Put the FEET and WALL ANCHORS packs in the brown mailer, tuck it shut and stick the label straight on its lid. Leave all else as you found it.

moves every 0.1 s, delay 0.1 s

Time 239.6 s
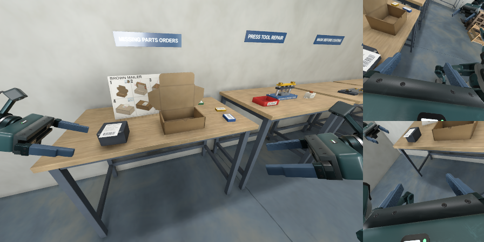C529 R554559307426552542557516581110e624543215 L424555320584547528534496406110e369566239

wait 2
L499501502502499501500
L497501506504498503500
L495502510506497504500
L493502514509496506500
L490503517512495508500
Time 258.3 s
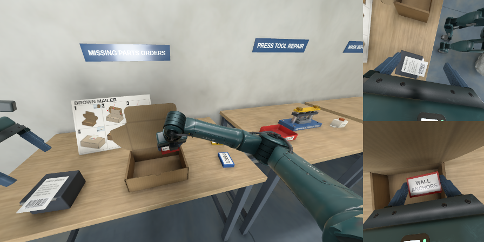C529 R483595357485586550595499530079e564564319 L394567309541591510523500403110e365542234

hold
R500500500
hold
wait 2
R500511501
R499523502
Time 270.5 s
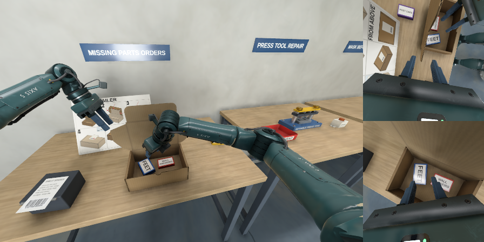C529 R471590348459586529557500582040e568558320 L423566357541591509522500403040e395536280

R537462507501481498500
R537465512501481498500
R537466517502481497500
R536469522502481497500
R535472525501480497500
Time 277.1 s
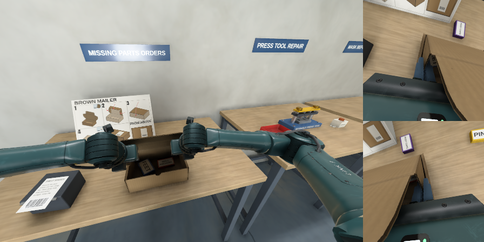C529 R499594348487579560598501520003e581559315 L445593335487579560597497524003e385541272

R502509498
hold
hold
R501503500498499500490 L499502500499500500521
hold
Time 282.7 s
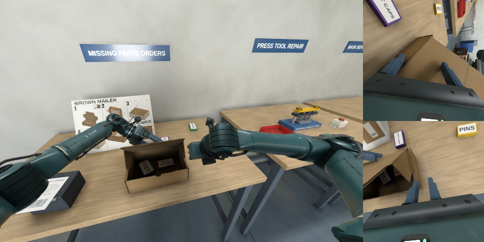C529 R514589339482581556598508520024e597557307 L470597363580559504555430455093e410561287

R501495501487502514500
R500495500487503514500
R499495499487503514500
R497495499487502514500
R497494500487502514500
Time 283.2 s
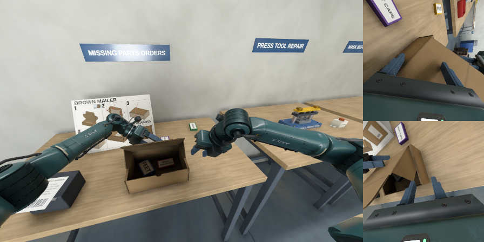C529 R515587339463585537593536511040e606556300 L470597363580559504555430455093e410561287

R497493500487502514500
R496493499486502514500
R495493499486502513500
R495493499487502513500
R496492499487502514500
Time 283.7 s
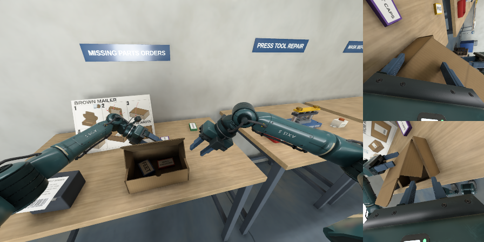C529 R512583339441579516579561494040e610557296 L470597363580560504555430455093e410561287

R496492499487503514500
R496492500487503514500
R495492500487502514500
R496492500487502514500
R496492500487502514500
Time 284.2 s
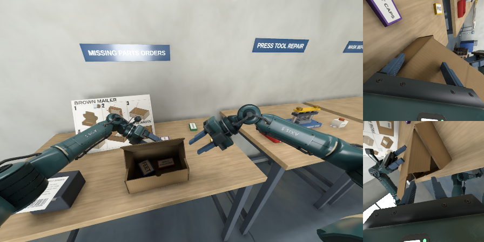C529 R510579339424565503562575476040e611559293 L470597363580560504555430455093e410561287

R496491500487502514500
R496491500487502513500
R496490500487502513500
R496490500487502514500
R497491501487503514500
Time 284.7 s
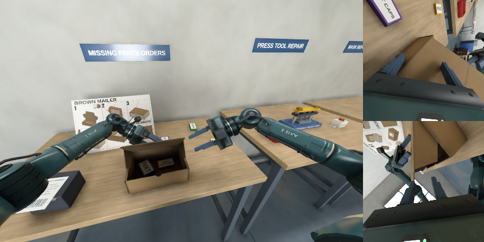C529 R508574338410543493541579455040e612563291 L470597363580559504555430455093e410561287

R497491501486502514500
R497490502486502514500
R497491501488502513500
R499493501491502510500
R499495501494501507500
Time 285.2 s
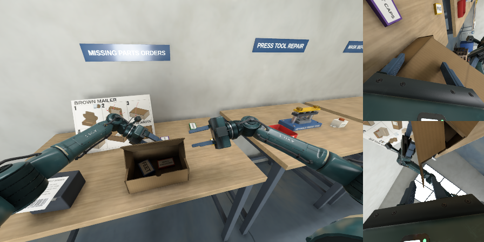C529 R506569339402517490519574435040e611568290 L470597363580559504555430455093e410561287

hold
R499500500499500501500
hold
hold
hold
R493500496499500499500
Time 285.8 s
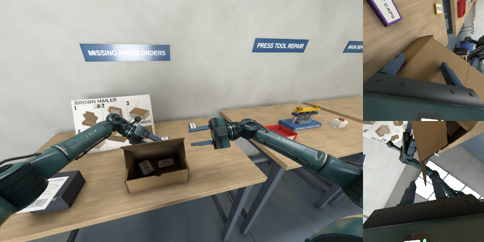C529 R506568339401512490515572432040e611570289 L470597363580559504555430455093e410561287

R485499493
R477499492499499500500
R474500492499499500500
R476500493
R481499495
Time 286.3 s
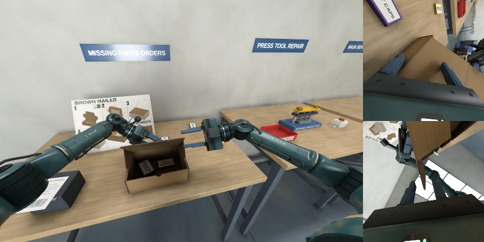C529 R496568336401512489517570431040e606572293 L470597363580559504555430455093e410561287

R489500497
hold
hold
R501500501499500500460
hold
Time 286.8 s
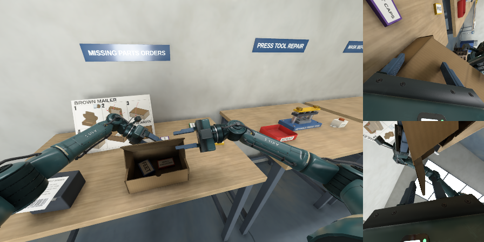C529 R492568335401512489517570431040e605572295 L470597363580559504555430455093e410561287

R500500500
hold
hold
hold
hold
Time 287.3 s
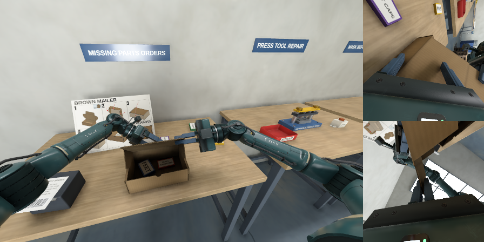C529 R492568335401512489517570430003e605572295 L470597363580560504555430455093e410561287

hold
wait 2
R500502499505500501506
R501503498510500502500
R501505497513501503500
R501506496516501504500
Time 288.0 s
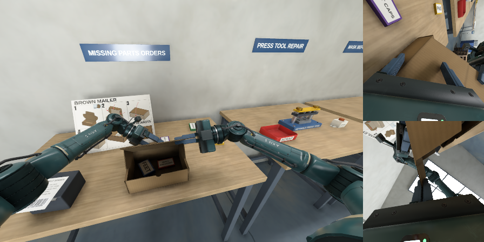C529 R492569334401512490515575436002e605573294 L470597363580560504555430454093e410561287

R501506496518500504500
R501506497519500504500
R501506498519500504500
R501507498519500505500
R500507499519500505506
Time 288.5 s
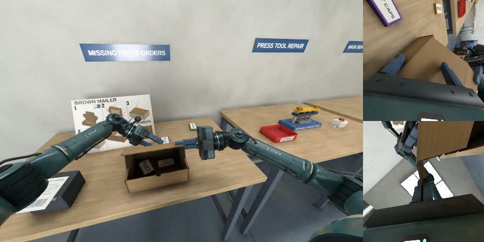C529 R493572332401507493509592462002e606578290 L470597363580560504555430454093e410561287

R500507499519500505500
R500506499519501505500
R500507499519501505500
R500507500519500505500
R500506501518500505500
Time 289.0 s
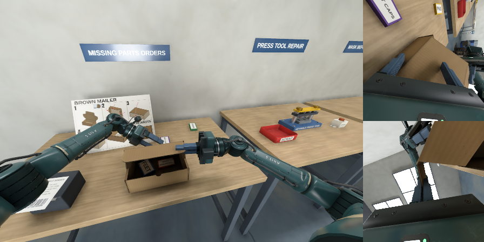C529 R493576331400501494502600495003e604586286 L470597363580560504555430454093e410561287

R499506502518500505500
R499506502519501505500
R499506502519501505500e492512495
R499506502519501505500
R499506503519501505500
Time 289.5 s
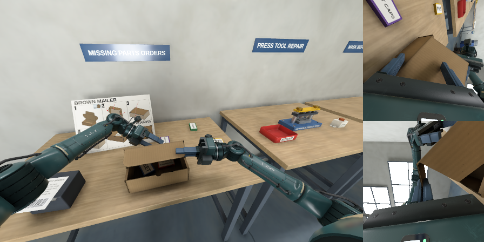C529 R493579332400496493494596528002e600593283 L470597363580560504555430454093e410561287

R499506504519500505500
R499505504519500505500
R499505504518501505500
R499504504516501505500
R499503503512500504500
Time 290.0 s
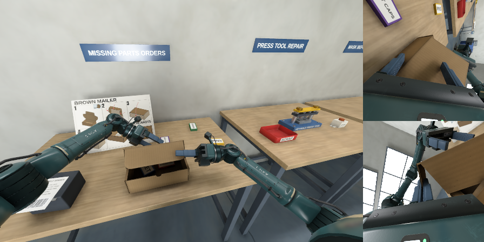C529 R492583334401491491487581558002e594599281 L470597363580559504555430455093e410561287

R500500501502500501500
R500497498493501499500
R501495497487501498500
R501494496484500497500
R501494497483500496500
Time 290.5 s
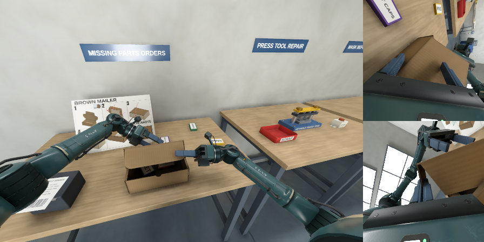C529 R492583334401490491487581557002e595599281 L470597363580559504555430455093e410561287

R501494497483500496500
R501494497482500496500
R500494498482500496500
R500495498485500497500
R500496499489500498500
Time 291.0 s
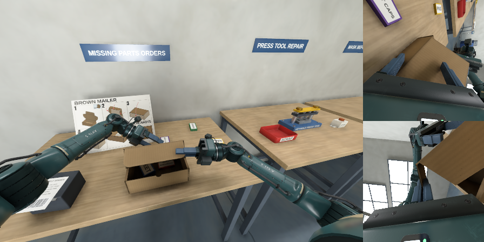C529 R493579332400496494495597525002e601591283 L470597363580559504555430455093e410561287

R500498499494500499500
hold
hold
R500500500500500500538
hold
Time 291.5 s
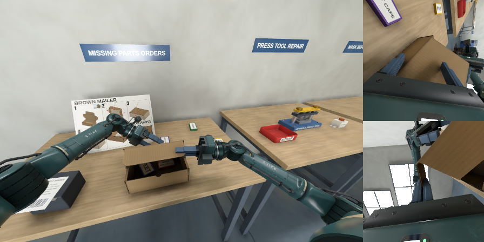C529 R493578332400497494496598517002e602590284 L470597363580560504555430455093e410561287

hold
hold
hold
hold
hold
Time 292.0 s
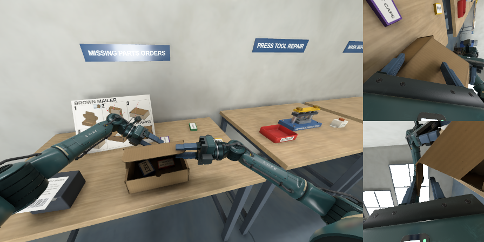C529 R493578332400497494496598517040e602590284 L470597363580560504555430455093e410561287

hold
R502500501
R513500503
R524500506
R530498506502499499500
R529495505504499498460
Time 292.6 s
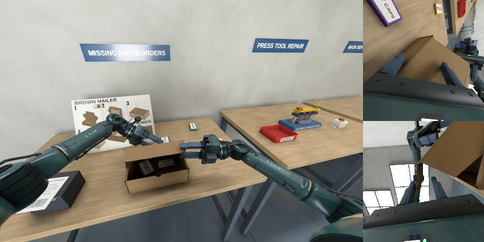C529 R498578333400497495496598517040e605589282 L470597363580560504555430455093e410561287

R521492502508499494500
R512490499513499491500
R506488496515498490500
R503488495515498491500
R502488496515499491500
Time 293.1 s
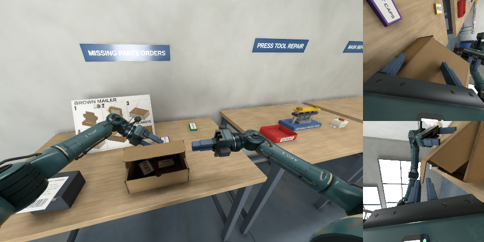C529 R508573333401512493509593537005e612578282 L470597363580559504555430455093e410561287

R500489496515499490500
R498490495515498490500
R496491495515498490500
R493492496515499490500
R489494495515499490500
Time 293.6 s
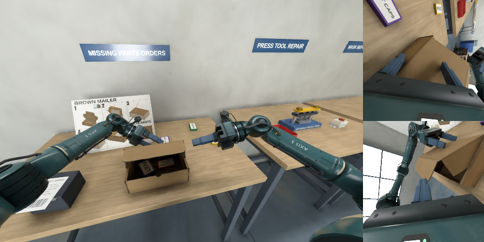C529 R508568331405530496522578559000e613572284 L470597363580559504555430455093e410561287

R485497495515498491500
R482499495515498491500
R478500494515499490500
R474501494515499490500
R472503494515499491500
